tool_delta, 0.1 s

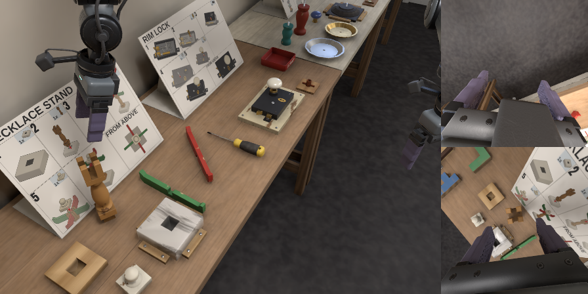R -277 508 582, -30 94 -17, -51 0 86, 76. L 450 586 563, 0 100 0, -95 0 -33, 94. Base. Camera 1580, 0 70 71, 100 0 0

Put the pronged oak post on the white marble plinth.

R488499538500500500500 L500500500 B500500500
